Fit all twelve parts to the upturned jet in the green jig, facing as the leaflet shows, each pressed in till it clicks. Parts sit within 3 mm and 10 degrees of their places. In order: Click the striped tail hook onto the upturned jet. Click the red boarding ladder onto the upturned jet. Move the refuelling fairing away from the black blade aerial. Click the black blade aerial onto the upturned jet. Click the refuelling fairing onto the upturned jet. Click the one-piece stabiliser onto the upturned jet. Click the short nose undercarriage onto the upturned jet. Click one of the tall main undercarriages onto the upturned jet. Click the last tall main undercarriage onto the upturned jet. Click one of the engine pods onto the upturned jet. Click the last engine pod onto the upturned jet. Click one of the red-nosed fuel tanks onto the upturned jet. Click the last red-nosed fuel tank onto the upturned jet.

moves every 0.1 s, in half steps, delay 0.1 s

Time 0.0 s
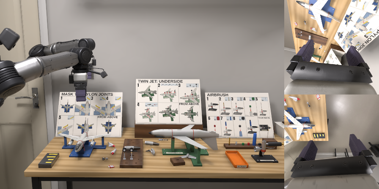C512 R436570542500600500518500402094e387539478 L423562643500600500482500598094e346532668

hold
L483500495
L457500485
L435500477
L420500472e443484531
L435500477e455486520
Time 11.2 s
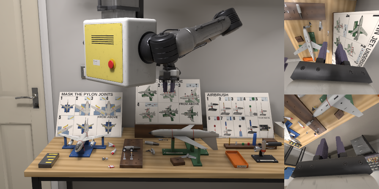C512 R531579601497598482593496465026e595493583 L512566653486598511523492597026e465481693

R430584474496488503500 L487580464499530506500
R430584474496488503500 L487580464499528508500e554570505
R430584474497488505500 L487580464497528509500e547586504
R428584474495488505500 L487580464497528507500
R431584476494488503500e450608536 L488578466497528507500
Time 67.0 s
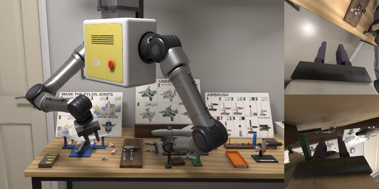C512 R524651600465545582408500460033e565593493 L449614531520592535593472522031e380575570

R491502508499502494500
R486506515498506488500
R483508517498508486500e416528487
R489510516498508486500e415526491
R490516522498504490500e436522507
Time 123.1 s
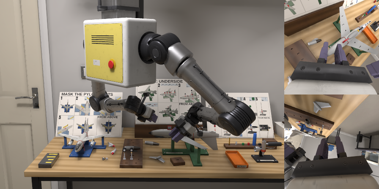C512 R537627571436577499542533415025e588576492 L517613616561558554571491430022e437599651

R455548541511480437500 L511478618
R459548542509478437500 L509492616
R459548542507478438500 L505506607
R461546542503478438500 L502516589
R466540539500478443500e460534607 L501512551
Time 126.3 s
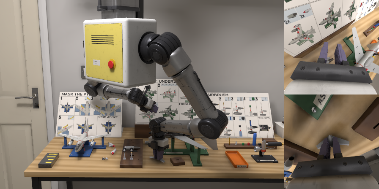C512 R522660587501600502578500437012e576593529 L519612650561558555571491430022e426581674

R500476500
R502454500500506500500
R506444501500526500500
R511442504500546502500
R515438505500558502500
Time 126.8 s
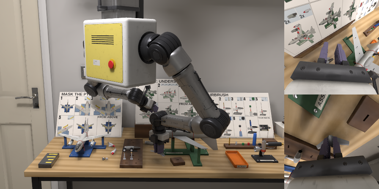C512 R523650588501600502569501427012e578592528 L519612650561558555571491430022e426581674

R519436505500564500500e489506475
R522434508500568500500e491506481
R524434508500568502500e512490500
R530434511500568502500e538474518
R534436510500568500500e547464526
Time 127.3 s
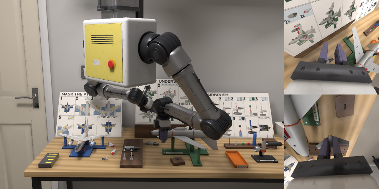C512 R529632589500600502514502401012e578592524 L519612650561558555571491430022e426581674

R534440510498568500500e550458528
R535440512498568502500e547456524
R539442515500568502500e544458518
R543444513500568502500e546454516
R547446514500568502500e541456511
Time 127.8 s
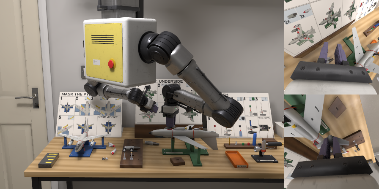C512 R539616593500600502452502412012e590581530 L519612650561558555571491430022e426581674

R550450515498568500500e536460506
R550454517498568500500e529464503
R554456519500568502500e524468498
R558460518500568502500e528462495
R558464518500568500500e524464496
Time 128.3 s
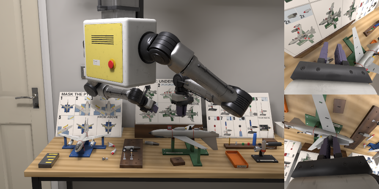C512 R553603597500600501409500459012e599570531 L519612650561558555571491430022e426581674

R561470522500568500500
R563478521500568500500e517476493
R567484520498568500500e521468494
R569490522500568500500e513478494
R567502522500568500500
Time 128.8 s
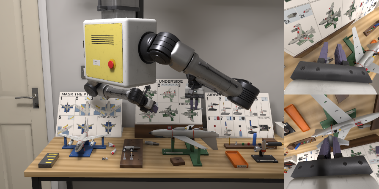C512 R572596603500600501404499529012e606561529 L520612650561558555571491430022e426581674

R567514520500568500500
R564524519500568500500
R558532520500566500500
R552544517500566500500
R545552514500568500500
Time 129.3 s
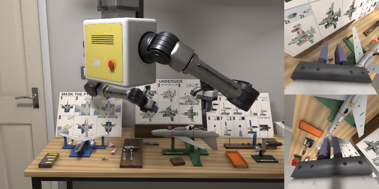C512 R587602608499600500435499576012e604563528 L519612650561558555571491430022e426581674

R537560512500568500500
R530562511500566500500
R522560508500560500500
R515552505500552500500
R509532503500530498500
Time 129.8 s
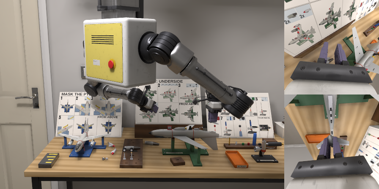C512 R597619611499600501495499600012e598572529 L519612650561558555571491430022e426581674

R502510500500510498500
hold
R498500500
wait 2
R506516501498500502500
R511534502497498505500
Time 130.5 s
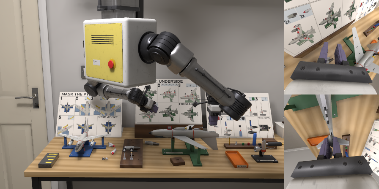C512 R597620611499600500500500600012e597573529 L519612650561558555571491430022e426581674

R508536501
R504526499
R500518500
R500512500
R500506500
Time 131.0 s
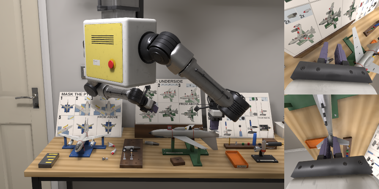C512 R598628611497600499499501600012e596575530 L519612650561558555571491430022e426581674

R500502500
R498502500
hold
R500502500
hold
R500502500
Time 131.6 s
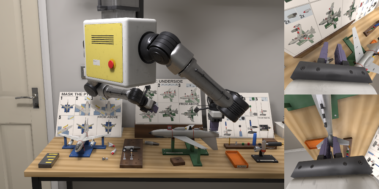C512 R598629611498600499499501600012e596575530 L519612650561558555571491430022e426581674

R500502500
hold
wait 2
R498504500
R498510500
R498512500
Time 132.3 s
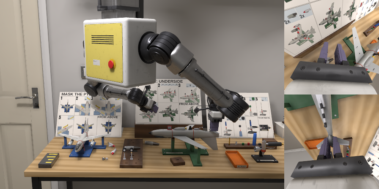C512 R598629611498600499499501600012e596575530 L519612650561558555571491430022e426581674

R498516500
R498518500
R498516500
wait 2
R498506500
R500498500
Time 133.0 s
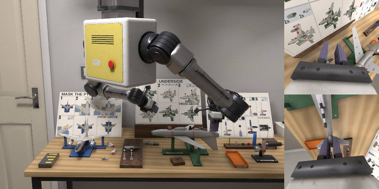C512 R598630611497600499499501600012e595575531 L520612650561558555571491430022e426581674

R500496500
hold
hold
R500496500500500500510 L500500500500500500503
R500496500500500500505
hold
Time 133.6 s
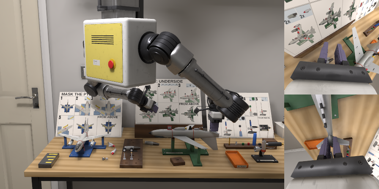C512 R598630611498600499499501600012e596575530 L519612650561558555571491430022e426581674

hold
R500494500 L501502496
R500476500 L504510475497502509500
R500454500 L503518449493506518500
R502436500 L487526419490510524500
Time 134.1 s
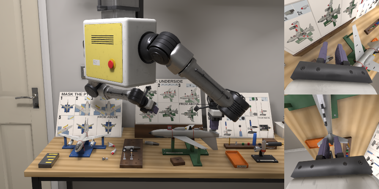C512 R598624611498600499499501600017e597574530 L520614645558563552570494429025e429583672

R502432500 L464532401487514531500e523530469
R500456500 L443536400486516535500
R498484500 L430538407486516535500
L419542413486516533500
L414542416483516531500
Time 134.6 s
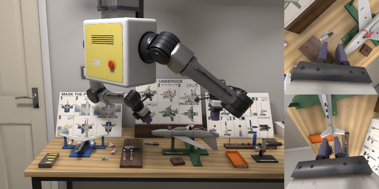C512 R598614611498600499499501600017e599571530 L504624619542583536560505420025e429591663

L413544422481518532500
L410546429481518532500
L407548434481518530500
L405548436481520530500
L404552440479520530500
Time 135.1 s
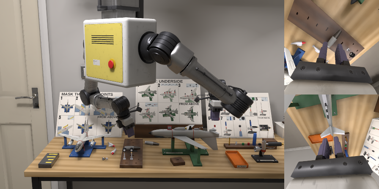C512 R598614611498600499499501600017e599571530 L482635602522596517545505411025e422592658

L405554446479520528500
L411552455480518524500
L422544463481516520500
L454526480488510512500
hold
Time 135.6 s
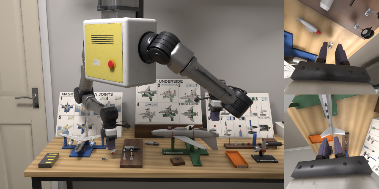C512 R598614611498600499499501600017e599571530 L459648589502600498529497404025e412590657

R502500500 L500502500
hold
L500502500
L500518498503502495500
L499536496504504491500
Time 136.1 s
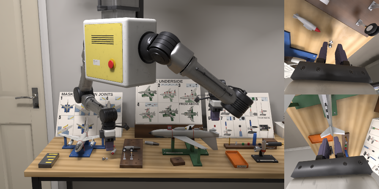C512 R599614611498600499499501600017e599571530 L458650589502600498528497404025e412590656

L499544496
L502542500
L502534502
L502526500
L500518500
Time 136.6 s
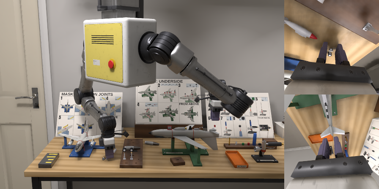C512 R599614611498600499499501600017e599571530 L458660588505600499527498404025e412591655

L500512500
L500506500
hold
hold
R500500500500500500503 L500500500502500500475
hold
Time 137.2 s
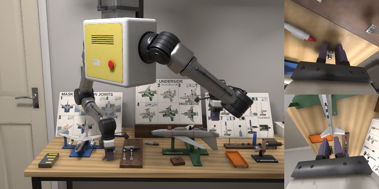C512 R598614611498600499499501600017e599571530 L458662588505600499527498404025e413592654

L500500500
hold
hold
hold
hold
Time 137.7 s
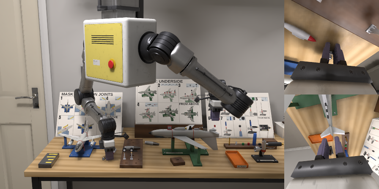C512 R598614611498600499499501600020e599571530 L458662588505600499527498404012e413592654

hold
R498498500500496502500 L500498500
R484484503504478501500 L500486500
R468468504509456503500 L500472500498500500500
R458460504511440502500 L503462504496494499500
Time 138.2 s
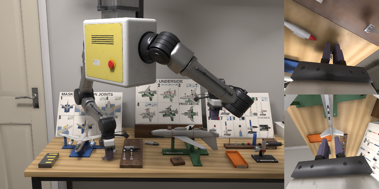C512 R596612612497600501487498599020e600570530 L458660588505600499527498404012e413592654

R452456505513434502500 L510458508492488499500
R448456505514432499500 L521458513486478499500
R448456505514430499500 L532458519482470499500
R446458504514430498500 L537456524478466502500
R446460506515432495500 L543456527474464503500
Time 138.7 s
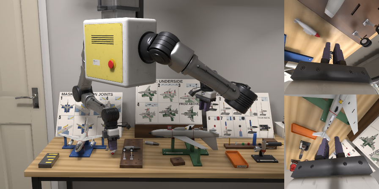C512 R581599613493599511426487566020e603565529 L465647592507599486547485413012e410587660

R442464504515432495500 L548460530474464505500
R442464504517432495500 L548462532474464505500
R442466504517432493500 L550464532473464507500
R440468503517432491500 L550466532473464509500
R438470503518432489500 L553466533474466511500
